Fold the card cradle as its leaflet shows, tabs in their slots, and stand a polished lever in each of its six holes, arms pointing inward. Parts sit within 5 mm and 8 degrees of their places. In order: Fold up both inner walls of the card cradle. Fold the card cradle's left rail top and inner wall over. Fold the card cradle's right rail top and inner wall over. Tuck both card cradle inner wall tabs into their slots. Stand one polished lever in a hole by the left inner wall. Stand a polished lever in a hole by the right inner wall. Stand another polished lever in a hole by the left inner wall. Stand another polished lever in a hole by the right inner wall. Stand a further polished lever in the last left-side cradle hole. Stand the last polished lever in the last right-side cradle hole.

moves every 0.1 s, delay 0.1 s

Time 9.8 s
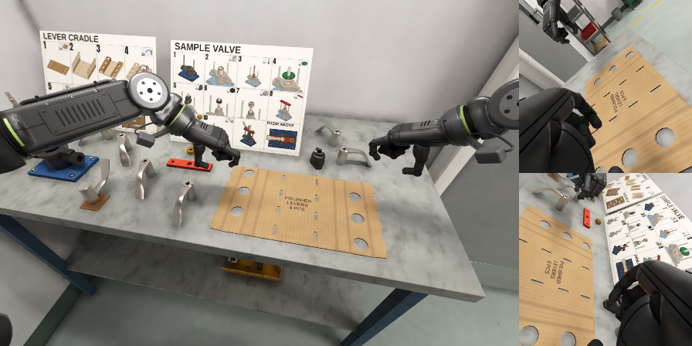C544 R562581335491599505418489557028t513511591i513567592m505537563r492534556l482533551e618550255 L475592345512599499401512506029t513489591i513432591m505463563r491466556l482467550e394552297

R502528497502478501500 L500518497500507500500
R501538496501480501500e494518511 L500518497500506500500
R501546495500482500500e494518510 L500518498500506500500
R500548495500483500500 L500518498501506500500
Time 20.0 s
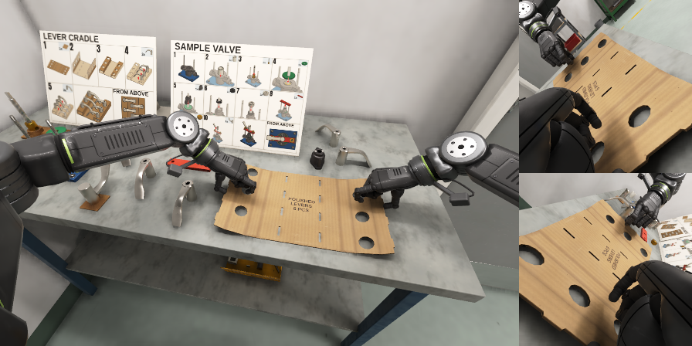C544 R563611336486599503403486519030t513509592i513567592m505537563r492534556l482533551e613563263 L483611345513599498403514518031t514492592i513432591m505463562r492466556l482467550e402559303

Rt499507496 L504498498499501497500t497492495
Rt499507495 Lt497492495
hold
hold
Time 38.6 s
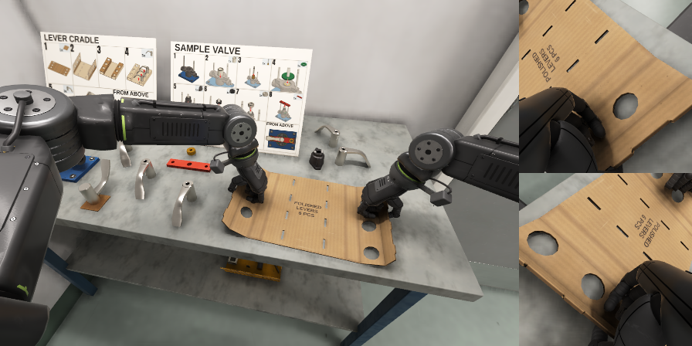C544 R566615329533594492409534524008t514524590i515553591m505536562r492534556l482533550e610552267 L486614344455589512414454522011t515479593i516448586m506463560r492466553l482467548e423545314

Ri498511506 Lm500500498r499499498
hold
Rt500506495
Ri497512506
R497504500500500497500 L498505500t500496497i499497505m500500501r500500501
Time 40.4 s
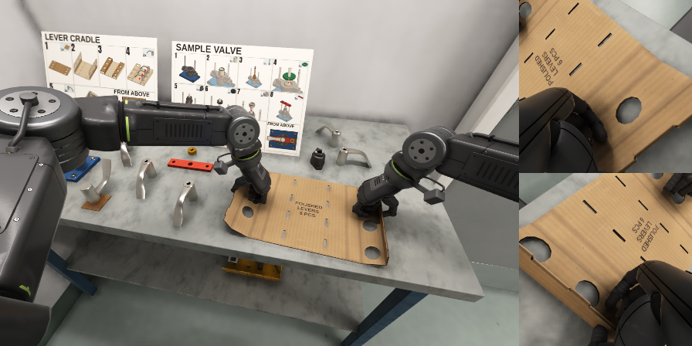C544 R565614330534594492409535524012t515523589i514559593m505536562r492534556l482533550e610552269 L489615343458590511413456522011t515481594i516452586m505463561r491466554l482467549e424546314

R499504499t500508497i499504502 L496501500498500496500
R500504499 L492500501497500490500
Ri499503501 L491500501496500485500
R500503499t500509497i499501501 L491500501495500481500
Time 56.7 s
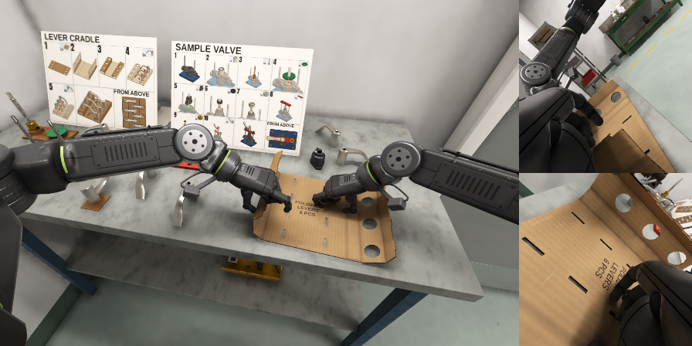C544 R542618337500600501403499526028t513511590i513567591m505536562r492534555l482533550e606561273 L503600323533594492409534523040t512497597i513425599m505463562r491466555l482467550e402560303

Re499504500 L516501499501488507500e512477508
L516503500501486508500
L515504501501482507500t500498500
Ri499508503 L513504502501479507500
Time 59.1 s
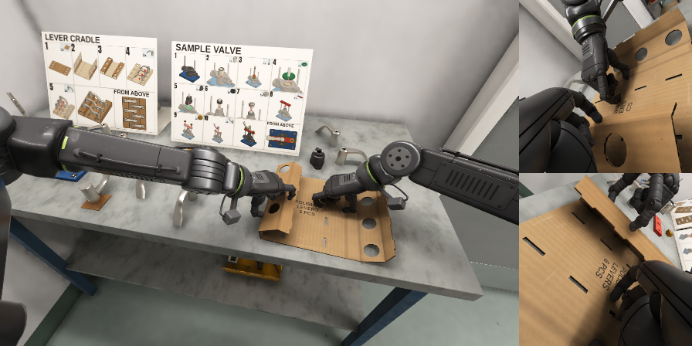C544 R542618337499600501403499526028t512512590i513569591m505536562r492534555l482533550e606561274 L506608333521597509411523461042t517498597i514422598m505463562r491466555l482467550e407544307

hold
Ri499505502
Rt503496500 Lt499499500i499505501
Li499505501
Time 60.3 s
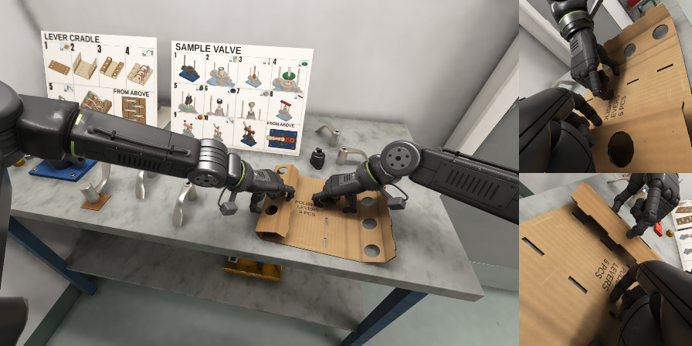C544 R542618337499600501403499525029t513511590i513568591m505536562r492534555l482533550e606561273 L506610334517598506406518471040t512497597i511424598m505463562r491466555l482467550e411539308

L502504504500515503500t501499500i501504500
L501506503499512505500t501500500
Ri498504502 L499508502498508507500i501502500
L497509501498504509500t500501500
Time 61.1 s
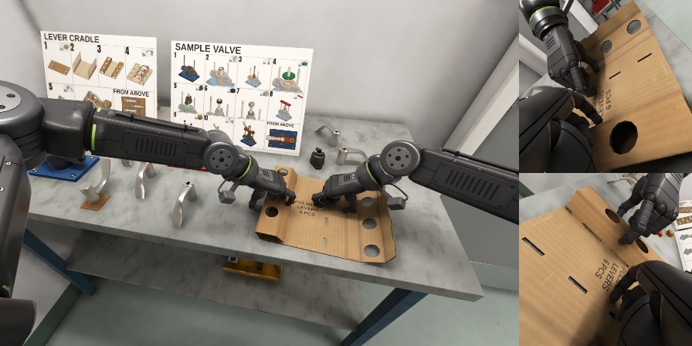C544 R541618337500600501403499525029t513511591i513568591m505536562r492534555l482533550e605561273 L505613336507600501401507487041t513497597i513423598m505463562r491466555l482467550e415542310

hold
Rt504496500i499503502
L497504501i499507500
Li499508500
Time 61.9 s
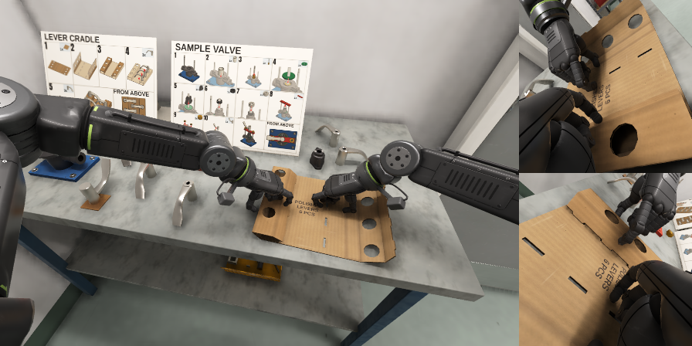C544 R541618337500600501403499525029t513511591i513568591m505536562r492534555l482533550e605561273 L503613336506600502402506483042t513497597i513422598m505463562r491466555l482467550e414540310

Li499511500
hold
Rt504497500 L499501501500499500500
L499499500500498496500
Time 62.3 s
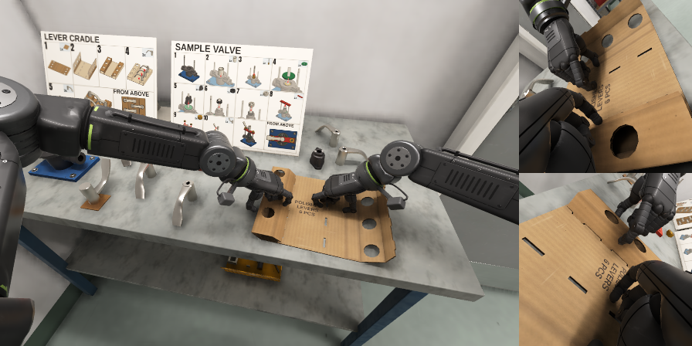C544 R541618337499600501403499525029t513511591i513568591m505536562r492534555l482533550e605561273 L503614336505600502402506483041t513497597i513424598m505463562r491466555l482467550e415540310

Ri499502502 L500497500501498493500i499510500
L501495499501498491500
L503494499501500492500
L506495498501502494500i500506500
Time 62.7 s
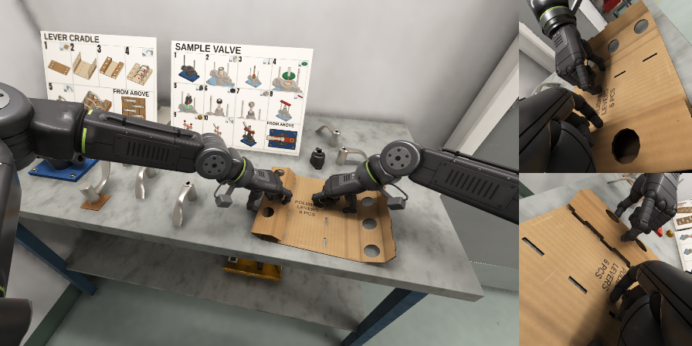C544 R541618337499600501403499525029t513511591i513568591m505536562r492534555l482533550e605561273 L504612336513599503403513482039t513497597i512428598m505463562r491466555l482467550e413541309

L508496498501503496500i501504500
L509497498500504498500i501502500
L510498498500504500500t500499500i501500500
L510500498499503502500i500499500
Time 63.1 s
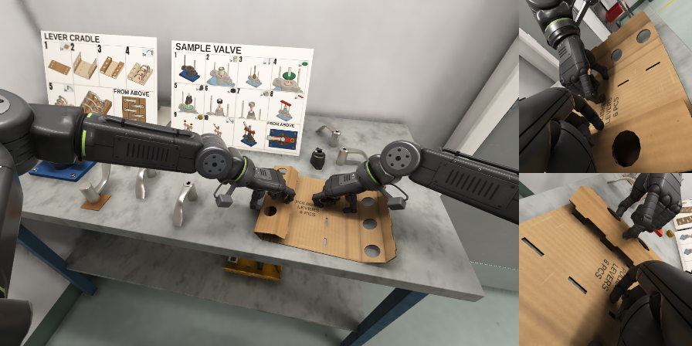C544 R542618337500600501403499525029t513510591i513567591m505536562r492534555l482533550e606561273 L506611335517599503403517485038t513498598i512430598m505463562r491466555l482467550e412543309

Rt504498500 L511502498500503504500i500498500e514495506
L511502499500502505500i500497501e515493506
L510501499500502504500i501497500e514492505
L507501499t501498500i501497500e511496504
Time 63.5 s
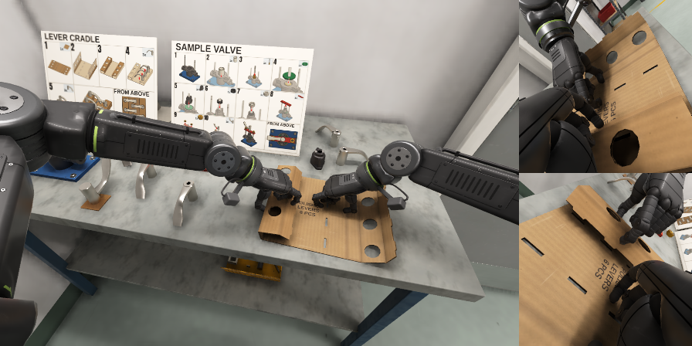C544 R542618337500600501403499525029t513510591i513567591m505536562r492534555l482533550e606561273 L509611334513599502402513488040t512498598i512427599m505463562r491466555l482467550e415543310

Rt504499500i499503501 Le505499502
Lt501497499i500498500
Lt500496499
hold
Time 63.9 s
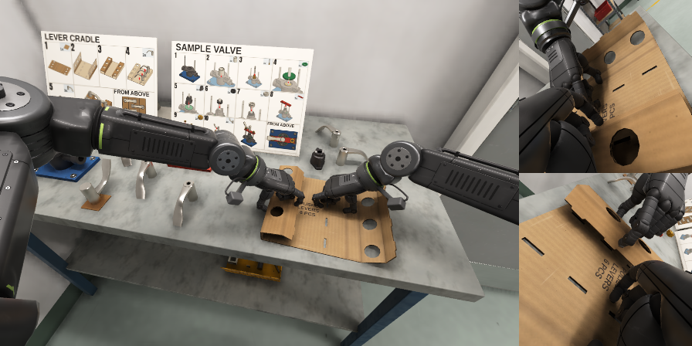C544 R542618337500600501403500525029t513511591i513568591m505536562r492534555l482533550e606561273 L510611334511599502401511489041t513498597i513425598m505463562r491466555l482467550e418542311

hold
hold
hold
L503503501499503507500t500497500i499501500
L504505501499506514500
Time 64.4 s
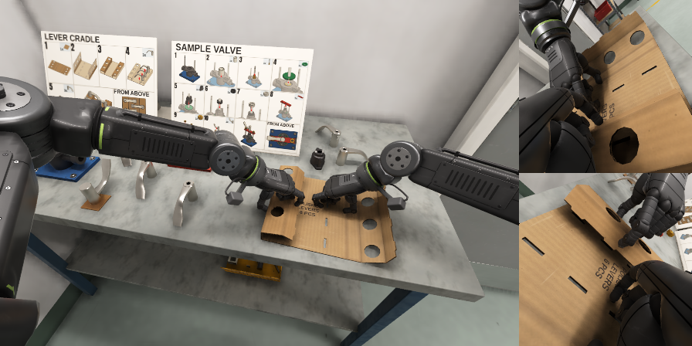C544 R542618337500600501403500525029t513511590i513568591m505536562r492534555l482533550e606561273 L510611334511599502401511489041t513497597i513424598m505463562r491466555l482467550e418542311

Rt504499500 L505506501499507519500t500497500
Ri499502502 L504505501499505520500t499497500
L502503500499497515500
L500502498499488508500
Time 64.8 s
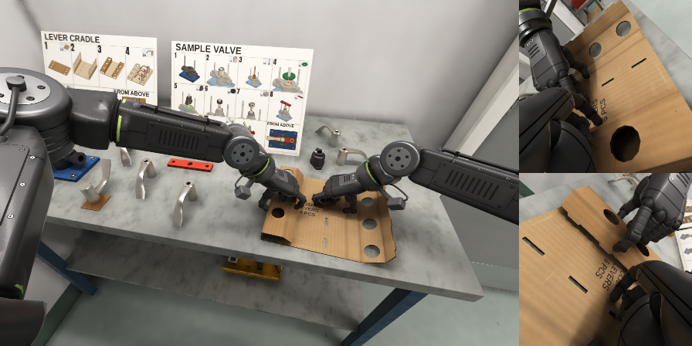C544 R542618337500600501403500525028t513511590i513568591m505536562r492534555l482533550e606561273 L510613334494600500400494495040t514497597i512424598m505463562r491466555l482467550e425540313

L498500498499480504500
L497500497499477501500i500502500e504483496
L496501498500478501500e500490497
Ri499501502 L497502498500482501500e497499499
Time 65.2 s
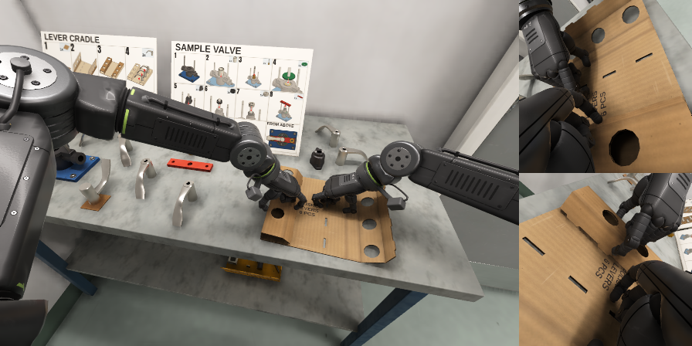C544 R542618337500600501403499525028t513511590i513568591m505536562r492534555l482533550e605561273 L509613334488599498403487479041t509496598i514421598m505463562r491466555l482467550e428534313

L497504499500487501500t506499500i498506500
Rt504498500 L498506499t508499499i497507500
L498507500t510500499i497509500
Lt512500500i497510501
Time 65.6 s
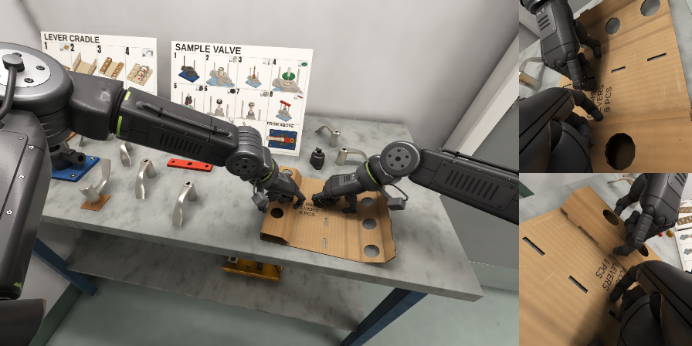C544 R542618337499600501403499525028t513511590i513569591m505536562r492534555l482533550e605561273 L509613333489599496407488465041t505495597i515420597m505463562r491466555l482467550e427533313

Ri499500502 Lt513500500i497511501
Lt514500500
Lt514499499i496512501
Lt515499499i496513501
Lt516499499i496514501
Ri499500502 L499505500i495515501
L501504499499495502500t517498499i495516501
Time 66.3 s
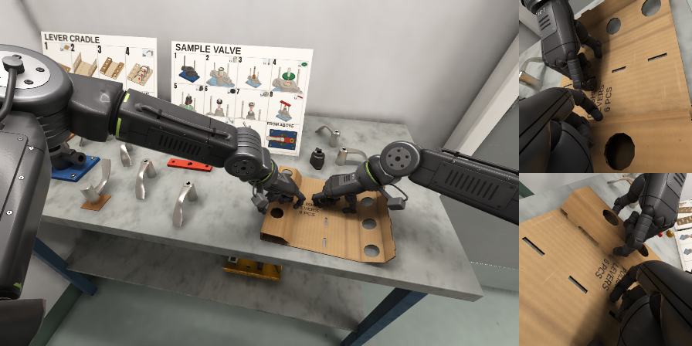C544 R542618337499600501403499525028t513511590i513568591m505536562r492534555l482533550e605561273 L509613333490599496407489465043t508497597i516420597m505463562r491466555l482467550e427534313

L502504499499494502500t517498499i495517501
L502504499499493503500t518497499i495517501
Ri499500502 L502503499499493503500t519496499i495517501
L502503499500493503500i495517500
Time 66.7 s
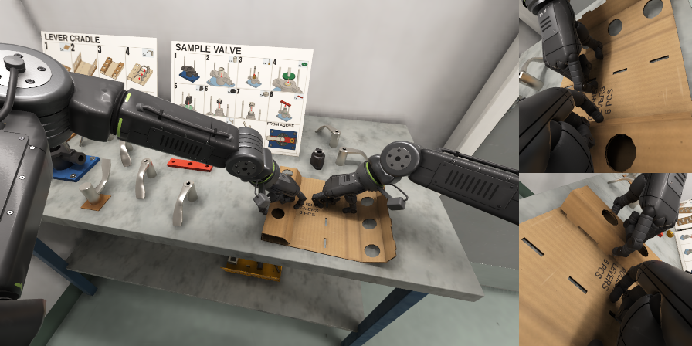C544 R542618337499600501403499525028t513511590i513568591m505536562r492534555l482533550e605561273 L510613333490599496408489463043t508499597i515422598m505463562r491466555l482467550e428534313

Rt505498500
Ri499500502 Lt519494497i495516499
L500504500499495502500i496514499
Li496511499
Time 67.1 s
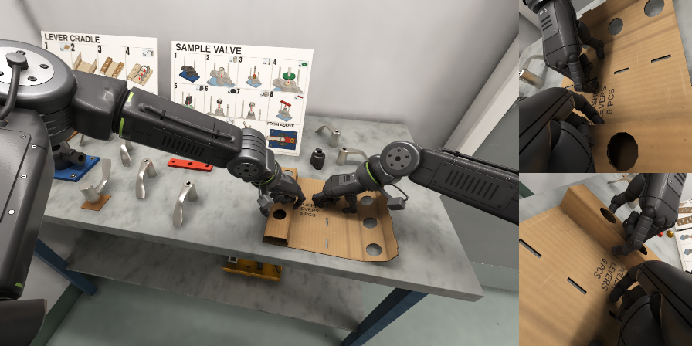C544 R542618337499600501403499525028t513511591i513567591m505536562r492534555l482533550e606561273 L510613333489599496409488460041t512499598i512428599m505463562r491466555l482467550e429533313

Lt515493497i497510498
Rt504499500 Li497509498
Li497508498
Li497507498
Ri499502502 Lt514492496
Li497506499
Li498505499
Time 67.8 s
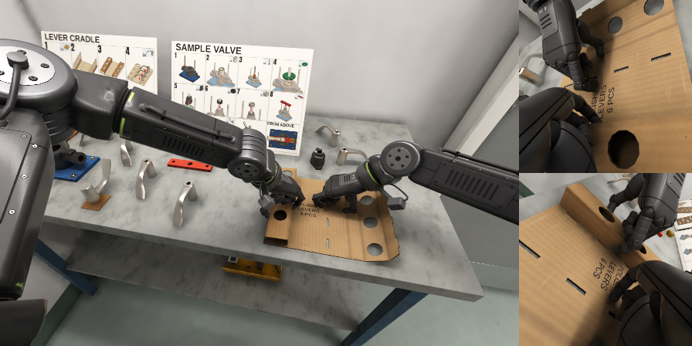C544 R542618337500600501403499525028t513511591i513567591m505536562r492534555l482533550e606561273 L510613333489599495409488460040t513498597i511428598m505463563r491466555l482467550e429533313

L501500500500500500500t514492497
Li498505499
Ri499502501 Li498504499
Ri499503501
L500500500500500500500t511492498i498503499
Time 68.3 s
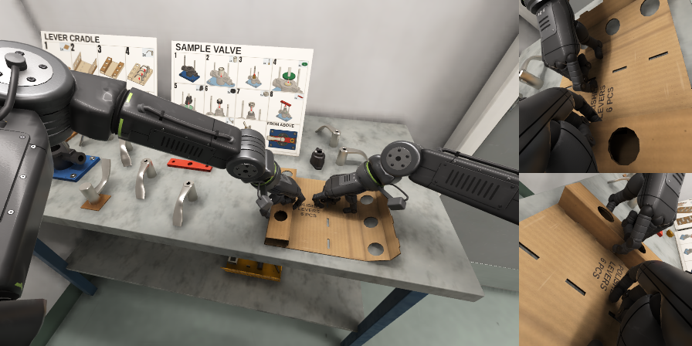C544 R542618337500600501403499525028t513511591i513567591m505536562r492534555l482533550e606561273 L510613332489599496408489462039t515497597i512427598m505463562r491466555l482467550e428533313

Lt510492498
L501500500i498503499
Rt503499500 Lt508493498m501501500
Ri499503502 Li499503500
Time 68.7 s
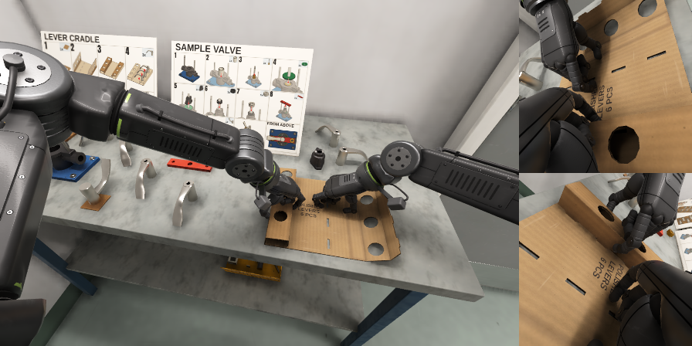C544 R542618337500600501403500525028t513511590i513567591m505536562r492534555l482533550e606561273 L510613332490599496408489463039t516497597i512426598m505463563r491466555l482467550e428533312

L502501500500497501500t508494501i499501503
L502502501499494502500i499500503
L502503502499493502500t507494502i499500503
Ri499504502 L502503501t506494502i499500501
L501503501500498501500i500500501
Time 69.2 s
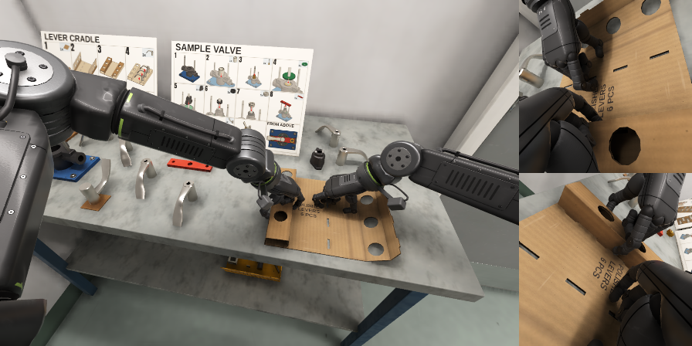C544 R542618337500600501403500525028t513511590i513567591m505536562r492534555l482533550e606561273 L510613332489599495409488460041t516498598i511424601m506464562r491466555l482467550e428533313

L501504501500501501500t506494502m499499500
L500504501500504500500
L500505501500507500500t505494500i500501499
L500505501499507500500t503494500
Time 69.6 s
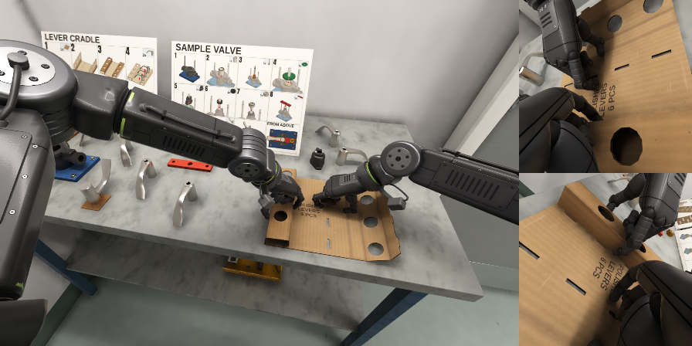C544 R542618337500600501403500525028t513511590i513567591m505536562r492534555l482533550e606561273 L510613333488599496409487460042t516498600i512423602m505464562r491466555l482467550e429533313

hold
Lt501496499m499499501
L501505500500501501500
Lt497497499
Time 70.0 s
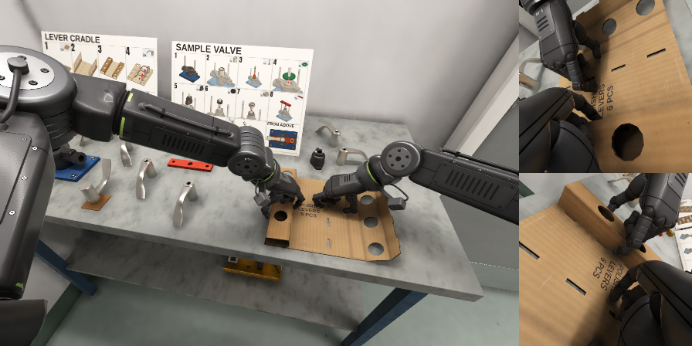C544 R542618337500600501403500525028t513511590i513567591m505536562r492534555l482533550e606561273 L510613333488599496407488466041t519497601i512423600m505464562r491466555l482467550e428534313

Lt498498499m500499502
Lt497498499i500501499
R499505499499498500500t503493504i498511505 Lt496499499
R497499499499496500500t504488507i498516508 Lt494499500m500498502
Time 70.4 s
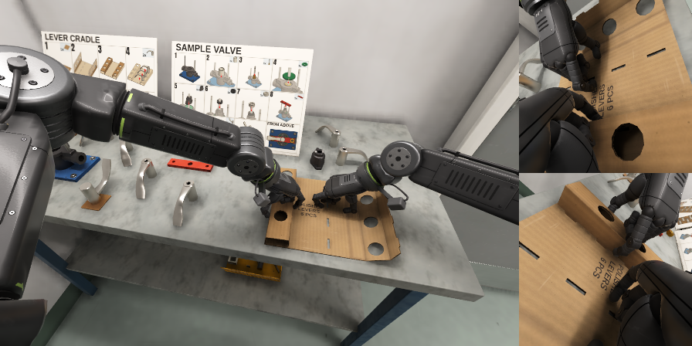C544 R542618337500600501403500525028t513511590i513567591m505536562r492534555l482533550e606561273 L510613334489599497407488466041t517497600i512423600m505464562r491466555l482467550e428534313

R497490500500494500500t505488507i499518508 Lt495499499
R499482500500494501500t502490504 Lt496500500i500501501
R504472497500496502500i501508502 Lt499502500
R512461492501498505500t497502500i501496500 Lt501503501m499497503
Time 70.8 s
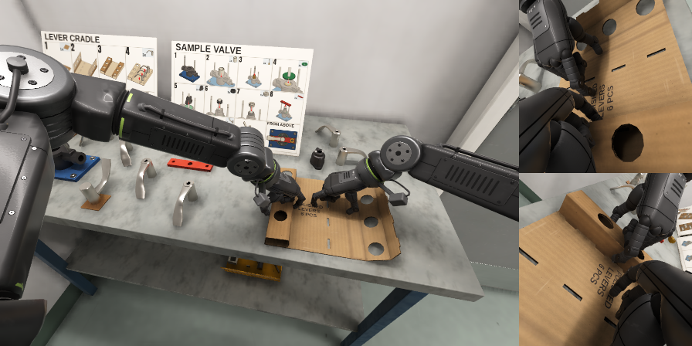C544 R541615337499600500402499520047t517500598i512583600m505536562r492534555l482533550e605561274 L510613333489599497407489466040t511496599i512423600m506464561r491466555l482467550e428534313

R524462482501499508500t496504500i500492499 Lt502502500
R536472471502499511500t497504500i500493499e531497460 Li500502500m499498503
R546483462502499513500i500496499e536504446 Lm500499502
R551491456502500515500e535508439
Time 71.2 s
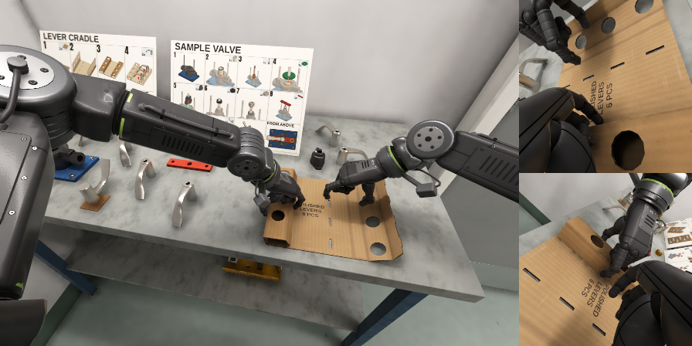C544 R547604332492600502402492518042t513502598i512577599m505536562r492534555l482533550e611558266 L510614333489599497407488466044t512499599i512423600m505462563r491466555l482467550e428534312

R546501459502500512500e527509446
R534514468501500506500e517508461
R519525480499500500500e508507479 Lt502499500m500500501
R506532490498500495500e501506496
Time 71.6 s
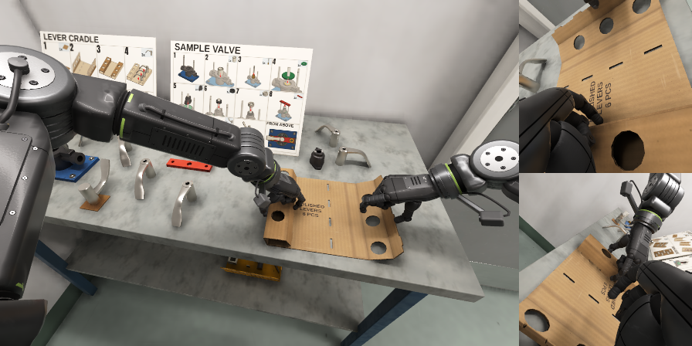C544 R561603320479598505404479518040t513503598i512575599m505536562r492534555l482533550e620560248 L510614333488599497407488466044t512499599i512423600m505462564r491466555l482467550e427534313

R496532496498500492500
R489527500498500489500 Li501501501m500501501
R486519501498500490500 Lm500501500
R485511502
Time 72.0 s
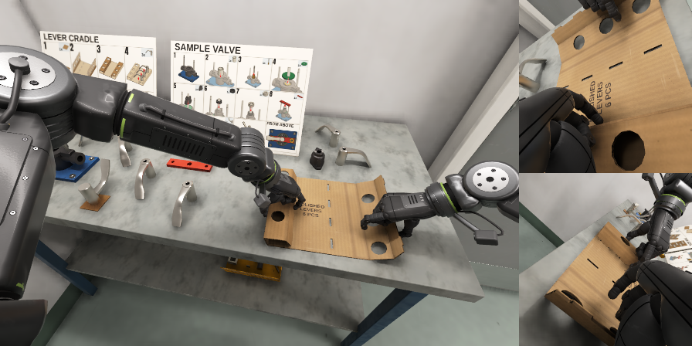C544 R562613318486599503403486518040t513503598i512575599m505536562r492534555l482533550e620562248 L510614333488599497407488466044t512499599i513422600m505463564r491466555l482467550e428534312

R486505502500500499500 Lt502498500i500502500
R487501501501500506500 Lm501501499
R489498501502500511500
R491496501503500515500
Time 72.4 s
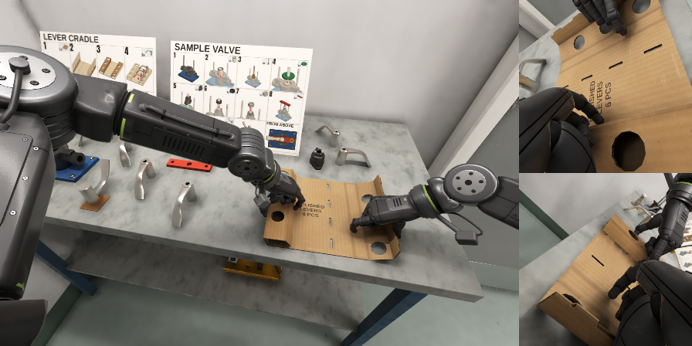C544 R558616318489599502402489519040t513503598i512575599m505536562r492534555l482533550e619563251 L510614333488599497407488466044t512499600i513423601m505463564r491466555l482467550e427534312

R492496501503500516500
R494496500503500515500 L499502499m500500499
R495497500502500512500
R497498500502500508500 Lt503497500
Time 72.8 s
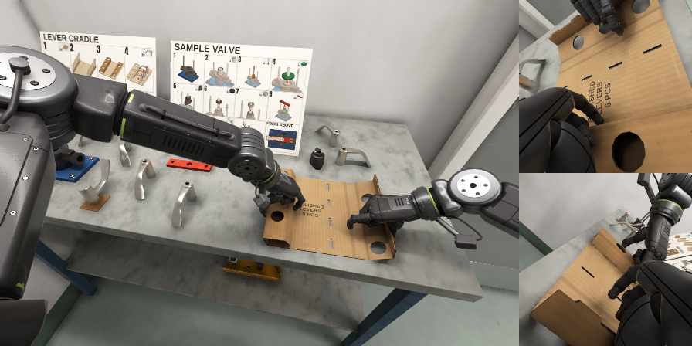C544 R555614319474596505405473518041t513503598i512575599m505536562r492534555l482533550e619566249 L510614333488599497407488466044t512499600i513423600m506463563r491466555l482467550e427534312

R497496500
R496493500
R495490500t499502500 Lt503497499m499501499
R494487500
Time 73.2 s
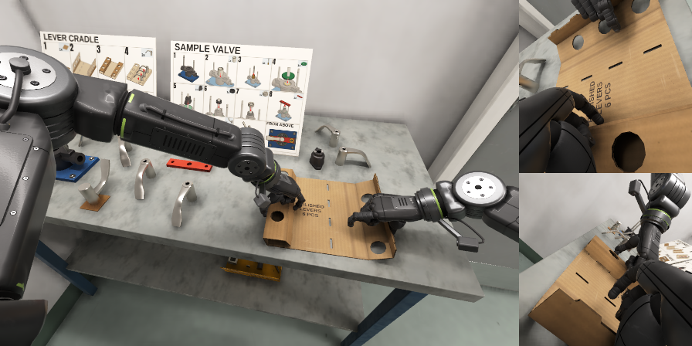C544 R554613319467594507407467518041t513502598i512575599m505536562r492534555l482533550e620567248 L510614333488599497407487466044t512499600i513423600m506463562r491466555l482467550e427534313

R494486500500500501500t499502499 Lt503497499
R493485500 Li499501500
R494487500e499493505 Lt502496500
R495491500
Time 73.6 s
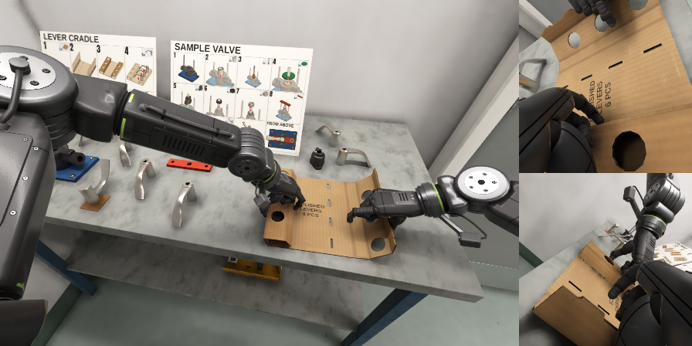C544 R553609319467594507408466518040t512503597i512575599m505536562r492534555l482533550e620566248 L510614333488599497407488466043t513499599i513423600m505464562r491466555l482467550e427534312

Li499502500
Rt500502500 Lt502496499m501500500
Lm501500501
hold
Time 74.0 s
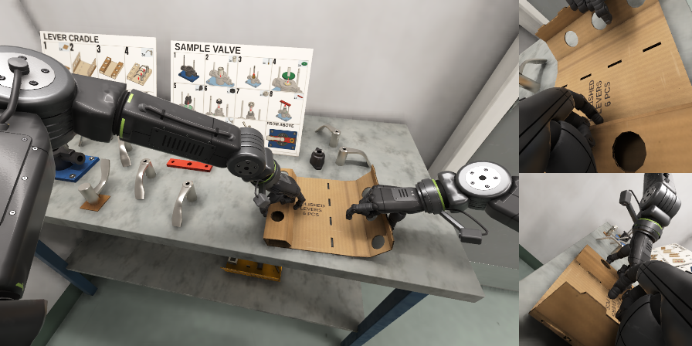C544 R552607319466594506408466518041t512503597i512575599m505536562r492534555l482533550e620565249 L510614333489599497407488466043t513499600i513423600m505464562r491466555l482467550e427534312

hold
Lt503496499
Rt501503500
Li500502500
hold
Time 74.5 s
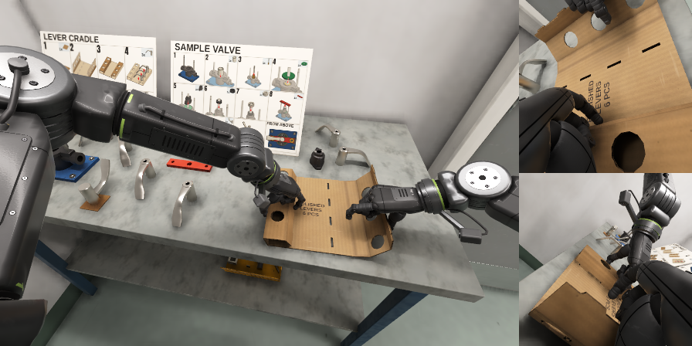C544 R552607319466594506408466517040t512503598i512575599m505536562r492534555l482533550e620565249 L510614333489599497406488467043t512499599i512422600m506464562r491466555l482467550e427534312

Rt501502499 Lt502496499m499500501
R500500499500499500500 L499503499
R503501498 L499504499
R505502498500498500500 L499505499m500499501
